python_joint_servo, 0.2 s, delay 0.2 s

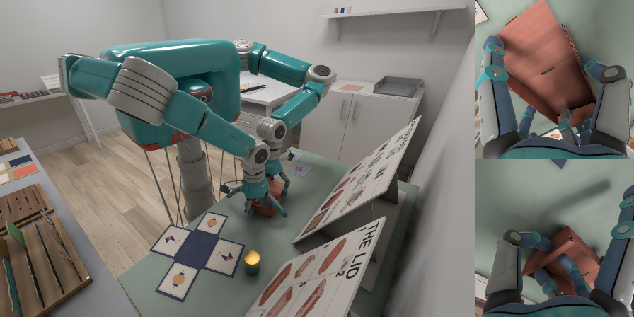R joints 96 14 -114 86 102 -46 -27, 393 1 17, -3 6 -100, -35 93 7, 19, tips 0 -16 111, 96 0 108, 0 16 111, -96 0 108. L joints 70 37 -88 110 64 -68 -54, 373 84 25, 8 -12 -99, 83 56 0, 88, tips 0 53 123, 84 0 118, 0 -48 123, -85 0 118. Torso joints 460. Base. Camera 760 -350 508, -67 53 -52, 65 76 -5
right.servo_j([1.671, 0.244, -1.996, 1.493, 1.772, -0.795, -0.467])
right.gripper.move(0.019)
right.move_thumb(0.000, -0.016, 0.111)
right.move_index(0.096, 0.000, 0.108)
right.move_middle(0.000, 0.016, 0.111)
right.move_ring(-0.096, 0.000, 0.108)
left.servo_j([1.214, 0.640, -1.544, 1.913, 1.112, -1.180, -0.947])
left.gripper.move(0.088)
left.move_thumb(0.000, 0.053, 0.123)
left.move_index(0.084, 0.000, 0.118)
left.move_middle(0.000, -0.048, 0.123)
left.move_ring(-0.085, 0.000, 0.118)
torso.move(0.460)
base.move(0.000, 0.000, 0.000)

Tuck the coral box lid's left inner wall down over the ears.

right.servo_j([1.681, 0.202, -2.021, 1.468, 1.754, -0.826, -0.431])
right.gripper.move(0.007)
right.move_thumb(0.000, -0.011, 0.108)
right.move_index(0.091, 0.000, 0.112)
right.move_middle(0.000, 0.009, 0.107)
right.move_ring(-0.091, 0.000, 0.113)
left.servo_j([1.214, 0.639, -1.544, 1.912, 1.112, -1.181, -0.945])
left.gripper.move(0.086)
left.move_thumb(0.000, 0.052, 0.123)
left.move_index(0.092, 0.000, 0.112)
left.move_middle(0.000, -0.047, 0.123)
left.move_ring(-0.093, 0.000, 0.111)
